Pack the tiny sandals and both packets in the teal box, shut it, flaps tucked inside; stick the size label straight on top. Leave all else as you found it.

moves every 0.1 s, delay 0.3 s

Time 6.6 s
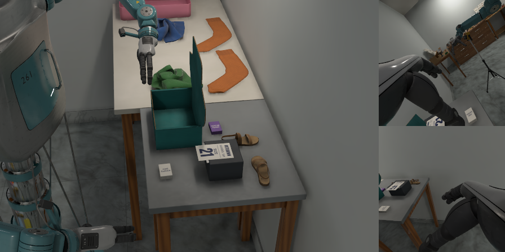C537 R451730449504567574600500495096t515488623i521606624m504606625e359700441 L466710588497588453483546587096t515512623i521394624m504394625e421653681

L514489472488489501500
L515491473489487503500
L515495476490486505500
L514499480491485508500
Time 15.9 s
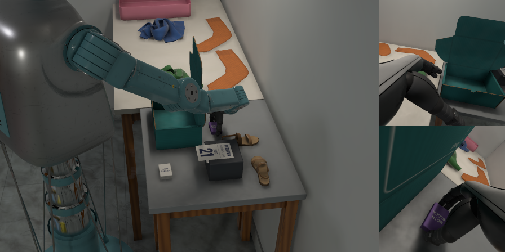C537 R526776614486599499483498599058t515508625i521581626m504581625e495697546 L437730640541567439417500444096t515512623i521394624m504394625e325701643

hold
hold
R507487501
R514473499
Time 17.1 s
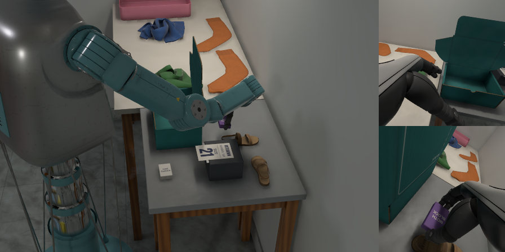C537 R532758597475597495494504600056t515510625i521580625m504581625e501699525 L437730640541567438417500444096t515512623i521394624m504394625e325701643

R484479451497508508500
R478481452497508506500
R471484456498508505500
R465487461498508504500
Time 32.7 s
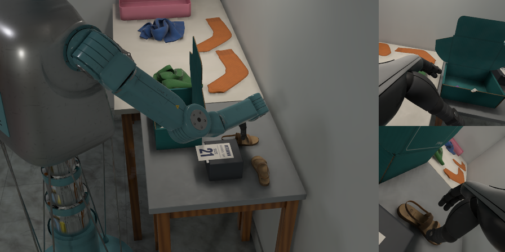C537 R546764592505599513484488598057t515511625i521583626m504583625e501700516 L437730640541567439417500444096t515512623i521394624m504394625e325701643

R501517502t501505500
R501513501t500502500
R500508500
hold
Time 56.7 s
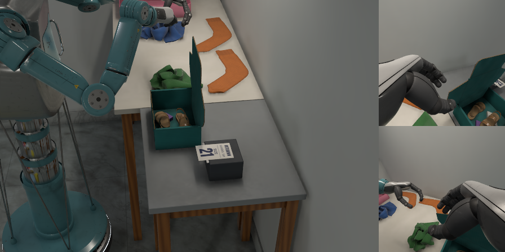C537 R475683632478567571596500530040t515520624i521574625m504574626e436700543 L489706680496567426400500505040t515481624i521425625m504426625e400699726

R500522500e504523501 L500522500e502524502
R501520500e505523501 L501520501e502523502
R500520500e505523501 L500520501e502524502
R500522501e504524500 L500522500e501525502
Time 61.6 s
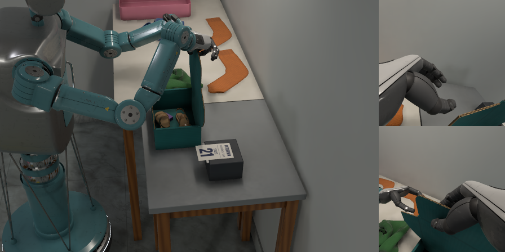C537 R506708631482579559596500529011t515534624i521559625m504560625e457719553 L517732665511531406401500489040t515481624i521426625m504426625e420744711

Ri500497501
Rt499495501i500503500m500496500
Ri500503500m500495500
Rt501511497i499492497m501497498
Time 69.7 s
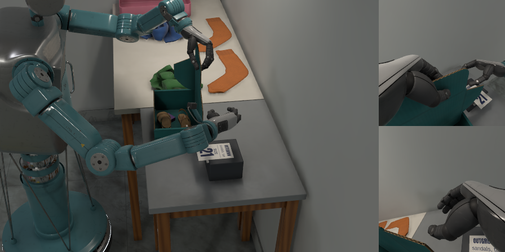C537 R527732574492531595600500508040t515520624i521574625m504574625e438742530 L509708605494579439400500510001t516460623i521443625m504444624e444710681

Lt502484495i500511497m500504498
L500501500t503473490i499517494m501506496
R499499498500501500500 L501503499500501500500t504472487i499518493m501509496
R496499497500502500500 L501505498t503475488m501509495e500499503
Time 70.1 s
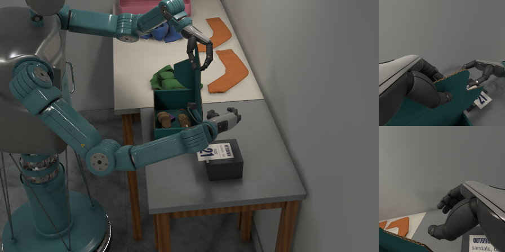C537 R527732574492531595600500508040t515520624i521574625m504574625e438742530 L509708605494579439400500510006t515464624i521440625m504446625e444710681

R491500500 L500507498e500498506
R486500503 L500507499e500499505
R483500502 Li498515493e500501502
R481501500
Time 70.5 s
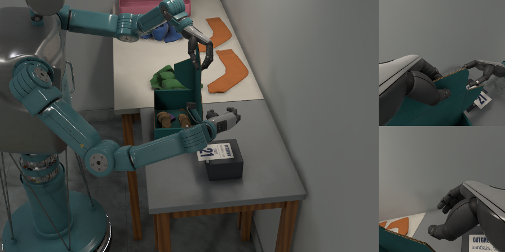C537 R526732573493531595600500507040t515520624i521574625m504574625e437743530 L510709605494579439401500511000t516458623i521445624m505447624e444710681

R479501502t500499500
R479500506
R480499510
R482498513t500497501
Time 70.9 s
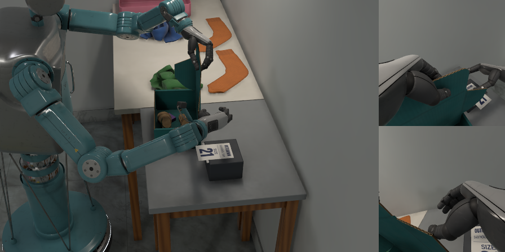C537 R519732574494531595600500506039t515520624i521574625m504574625e432747527 L510709605494578438401501511000t517458623i520445624m505447624e444709683

R486498517t501496501
R490498519t502495501
R494498519t503495501 Lt501476489
R496498519t502499500
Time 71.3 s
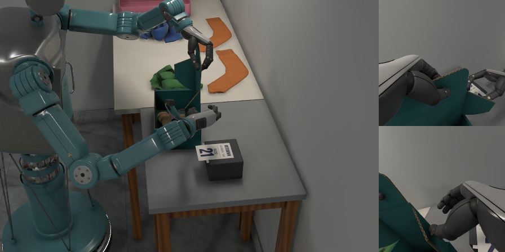C537 R510731578494531595600500506037t513522624i521574625m504574625e424752526 L510709605494578438401501511000t517458623i519445624m505447624e444709683

R498498521t502505500i500497500m500499500
R499499522t502513498i500493499m500496499
R501499519t503521495i500487497m501493498
R502499515t503521494i500487497m501492498
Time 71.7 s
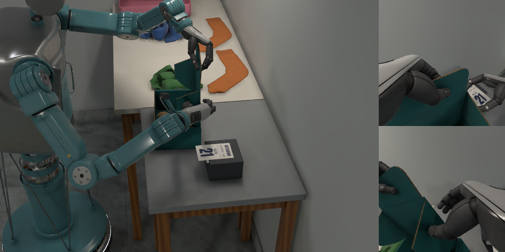C537 R507730586494531595600500507040t514520624i521574625m504574625e424754528 L510709605494578438401501511000t516458623i519445624m505447624e444709683

R503500511t502513496i500491498m500495499
R503501509t501509498i500489498m500495499 L500507499
R504501506i500489497m500495499 Lt500477488i501516493
R504501505t501507499i500490498
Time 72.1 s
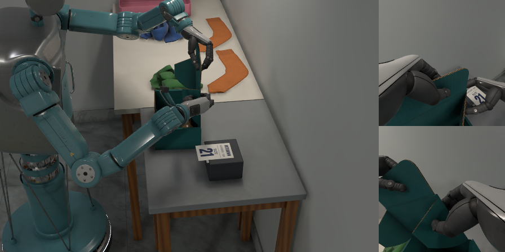C537 R507730593494531595600500507019t515534622i521567624m504569624e426754531 L510709605494578438401501511000t516458623i519445624m505447624e444709683

R503501504t501508498i500490497m500496500
R503500503t501509497i500491498m500496500
R504500502t501510497i499490497m500496500
R505501502t502513496i499489497m500496500
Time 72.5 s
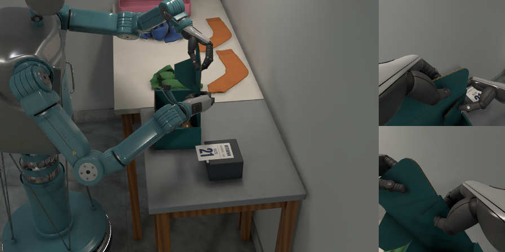C537 R508730595494531595600500506006t515541620i521560623m504563623e427754532 L510709605494578438401501511000t516458623i520445624m505447624e444709683

R503501502t502515494i499489496m500495499
R501502503t503518493i500488496m500495499
R500503503t503520492i500487495m500495498
R500505503i500486495m500494498
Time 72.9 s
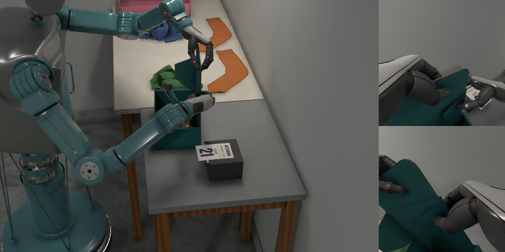C537 R510730595494531595600500506003t515540622i520557623m504559623e428753533 L510709605494579438401501510000t516458622i521445624m505446624e444709683

R501506503t503521491i499485494
R501507503m500493497
hold
hold
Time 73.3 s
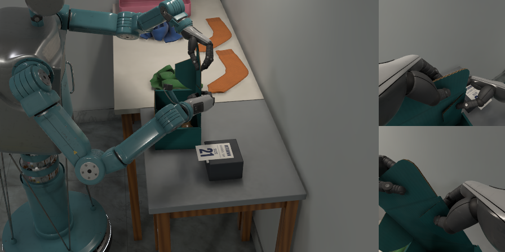C537 R510730595494531595600500506002t515541622i521557624m504558623e428754533 L510709605494579438401501510000t516458622i521445624m505446624e444709683

Lt499480491i499512495m499507497
Lt499492498i500496500m499502499
Lt499524505i501464501m499475503
Lt497556498i502441493m499444496
Rt501521491 Lt500572487i500437484m500432486
Lt499554484m500447481
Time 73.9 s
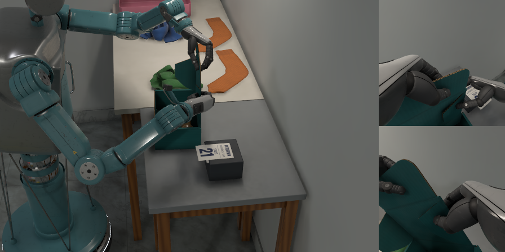C537 R510730595494530595600499506002t515541622i520557624m504558623e428754533 L509709605494579438401501510000t516458623i521444624m504446624e444709683

Lt500531483
Rt500520491m501492496 Lt500513490i500491494m500490494
Lm500497498
R499507502499500500500 L502499500
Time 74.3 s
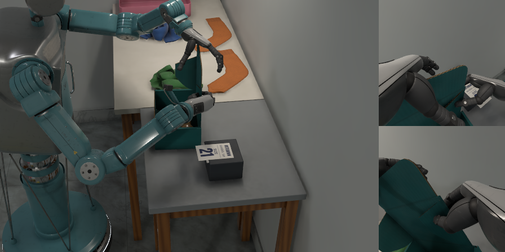C537 R510730595494530595600499506002t515541622i520557624m504558624e428754533 L509710605493579439401500511096t515527614i521377611m504375612e444710683

R499507502499501498500 L505493499500501501500
R497507501500502496500 L507485498501501502500t500501499e502478495
R492507501500501493500 L506478498502499505500e503464495
R488508501499501490500 L505475498503495508500e501456492
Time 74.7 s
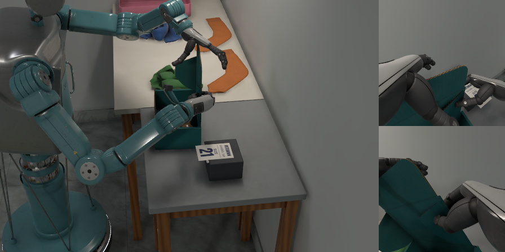C537 R510730595495530595600498506001t515541622i520557624m505558624e427754533 L510710605493579439401500511096t515536607i521370607m504370608e445708682

R485509500499500488500 L505481498504492511500e499457484
R483510500500500486500 L505489498505491513500e496462477
R482512501500500485500 L502499497505490515500e495468473
R481514501500499484500 L498508496506489516500e492473474
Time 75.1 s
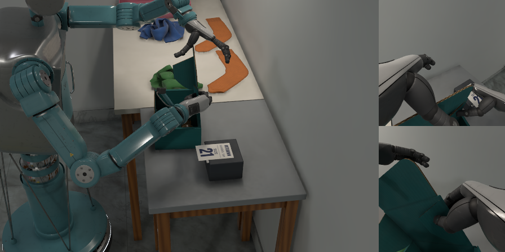C537 R506730595501530595599485504001t515541622i520557624m505558624e420758533 L512701604488580441401490507096t515536606i521370607m504370608e445692677

R482515501499499484500t499519492m500491495 L490517497506488515500e496485485
R484516501499500485500 L481526497506489515500e499497499
R487516501500500487500 L473535497505490514500e504503512
R489516501500500488500 L468540497505491513500e503504521
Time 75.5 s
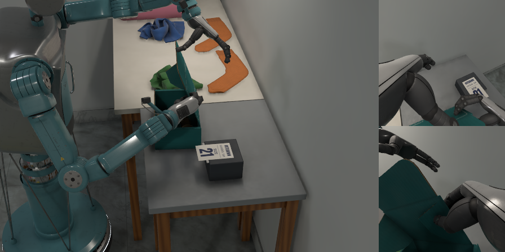C537 R500732595507528596594465504002t515541622i520557624m505558624e412763534 L512701603479581444405471493096t515536606i521370607m504370608e443682669

R490516501499500489500 L467544498504493511500e503503521
R491516501499500490500 L469545498503495509500e502508519
R494514500500500491500m500489494 L473541498502497506500e503517515
R495511500500500492500 L478535499501498504500
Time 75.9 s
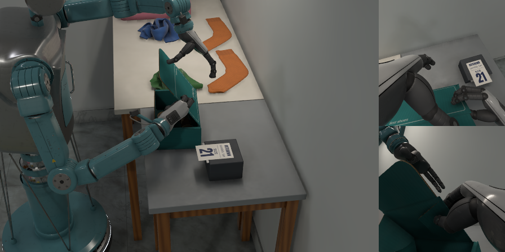C537 R493736595513525596583444503002t514541622i520557624m505559624e401768539 L499716601471580447416452474096t515536606i521370607m504370608e444682675

R497509500 L485528499
R499507500499500498500 L490522499
L494514500
L498507500
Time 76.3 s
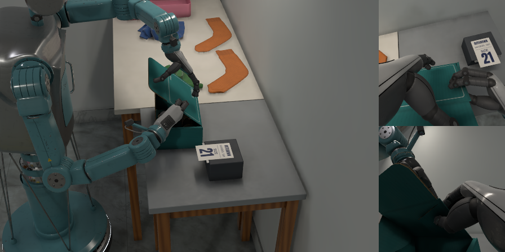C537 R490740595516523596576435503002t513541622i520557624m504559624e398769542 L488731600468578447421447469096t515536606i521370607m504370608e445688680

Rt502520491i500487495 L500503500
hold
hold
L497506500501500498500
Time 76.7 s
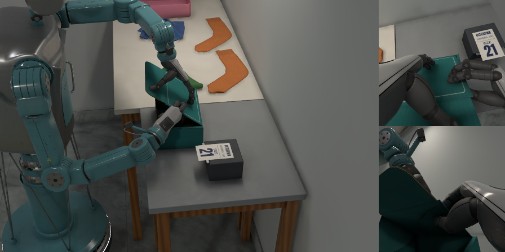C537 R489741595516523596574433503002t512540623i520556624m504559624e397770543 L485737600467578447422446469096t516537606i521370607m504370608e445691682

L493510500501500495500
L492512499501501493500
Rt503521491i500489495m501489494 L493513499501501492500
Rt504522490i500491495 L494513499502501492500t498499501m497502502
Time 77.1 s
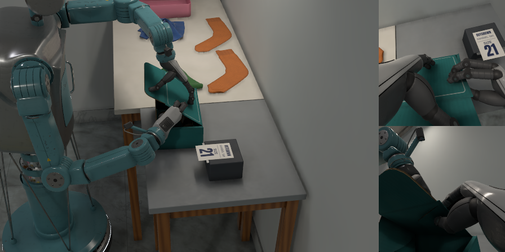C537 R489741595516523596574433504002t512540623i520555624m504558623e397770543 L485738600470580448420449469096t516537606i521370607m505369607e445691682

L495513499502501491500
Rt506525489i500494497 L496513499502502491500t497499501m497503503
Rm499492495 L497514499502502492500t496499501m497504503
Rt508526489i501496499 L499513499503501493500
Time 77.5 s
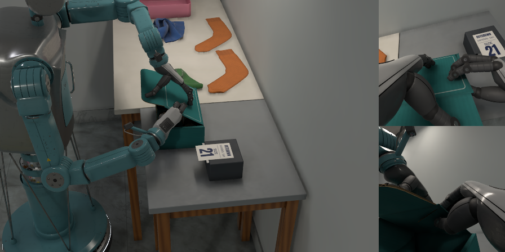C537 R489742595516524596575434504002t510537623i520551622m505556622e397770543 L483742600482585451413463468096t517537606i521370607m505368607e445691685

L501513500502501494500t495499501
L502513500501501495500m497504504
Rt509527488 L503512500501501495500t494499501e501503498
Ri499497498 L504511500501500494500t494499500m497505503e500500500
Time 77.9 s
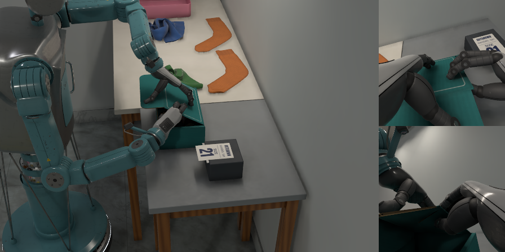C537 R489742595516524596575434504002t510537623i521551622m504556622e397770543 L484746600491588454409475468096t517537606i521370607m505368607e445691685

Rt510527488 L504509501500500493500
L503503501499500488500m497505502
L502496500500500483500t495499500
L501491500500500480500m499502501
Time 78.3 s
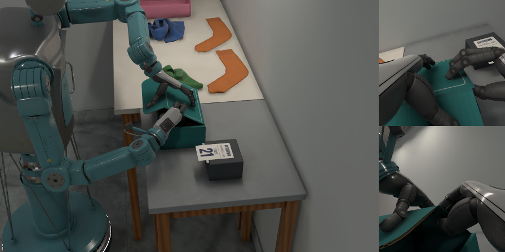C537 R489742595516524596575434504002t510537623i521552622m504556622e397770543 L486748600499589455407483468096t516536606i521370607m504370609e445691684

Rt511526489i500496499m501490495 L500491500500500481500m502498499
L501495501499501487500m503497498
L501499500m502497498
Lt498499501
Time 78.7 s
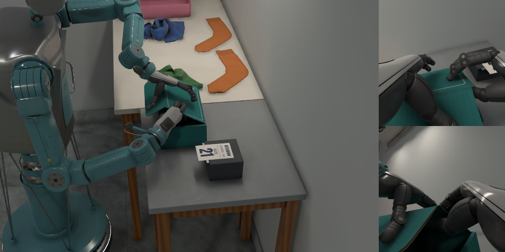C537 R490741595517523596574433503002t510538623i520552622m504558622e397770543 L487745600519587455405504468096t513536606i521370607m501373610e445690685

Lt499499501
Lt502500501m500499500
Lt502498502i500503503m500501501
Rt512525489m500489494 Lt498492507i500509509m500506506
L501501500t498485512i500519514m500510509
Lt499479515i500519513m500520514
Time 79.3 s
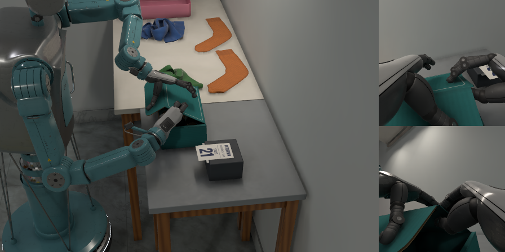C537 R490741595517523596574433503002t511538623i521553623m504558622e397770543 L487744600525585454406511469096t515536606i521370607m504370608e445691686

Lt498482512i500513508m500514510
Lt500484509i500508504
Rt512524489i499493497 Lt503486506i500505502m500507503
Lt504485505
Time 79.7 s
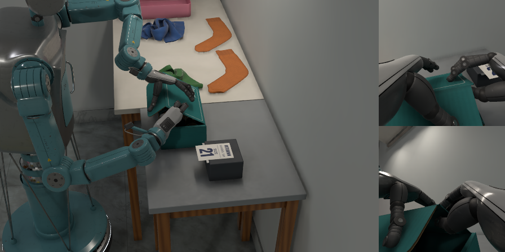C537 R490741595517523596574433503002t511539623i521553623m503558622e398770543 L487744600525585454405511469096t514529614i521386620m504380618e445691686

Lt504486505
Lt503486505
Lt503488504
hold
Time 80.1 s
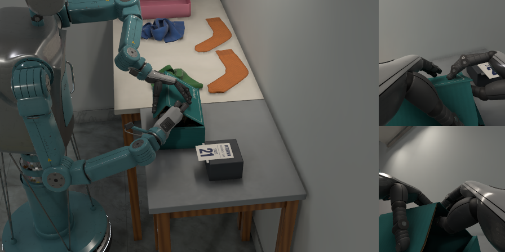C537 R490741595517523596574433503002t512539623i520555623m503558622e398770543 L487744600525585454405511469096t514516621i521394624m504393625e445691686

hold
Lt502493502
Lt502495501
hold
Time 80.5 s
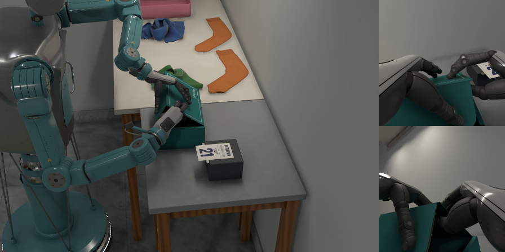C537 R490741595517523596574433503002t512540623i520555623m503558622e398770543 L487744600525585454405511469096t516510624i521394624m504394625e445691686

Lt502496501
Lt501496501
Lt501497501
hold
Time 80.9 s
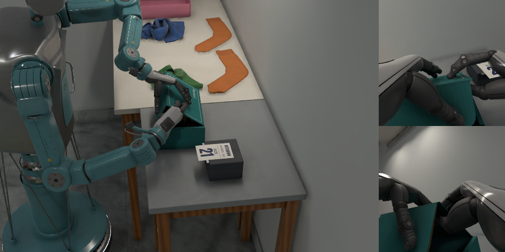C537 R490741595517523596574433503002t512540623i520555623m503558622e398770543 L487744600525585454405511469096t516509624i521394624m504394625e445691686

Rt512523489m501488493 Lt501497501
hold
Lt500497501
hold
hold
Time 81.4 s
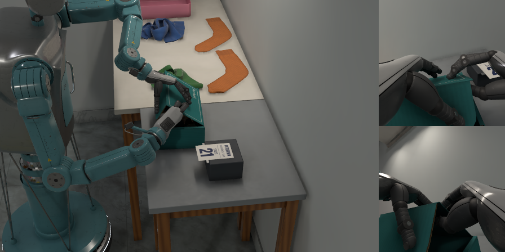C537 R490741595517523596574433503002t512540623i520555623m503558622e398770543 L487744600525585454406511469096t516511623i521394624m504394625e445691686

hold
R500501501500500500500 L504497502499499491500
R500500501500500498500 L505495503498499482500t501496501
R499501501500500498500 L505496503497500479500e501516503
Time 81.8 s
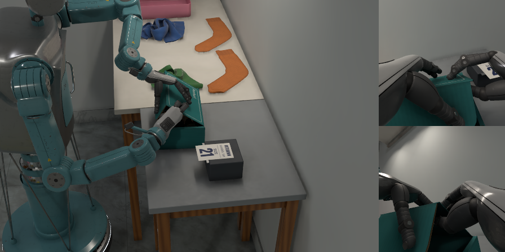C537 R490741595517523596574433503002t512539623i520555623m503558622e398770543 L487744600525585454406511469096t515512623i521394624m504394625e445691686

R498503500500500498500 L504497502496501479500e500528505
R498504500 L503498501496501480500e499533506
R498504500e497498495 L501498501496501481500t499494502e497532505
R498504500e497498491 L501499501497501483500e496529505
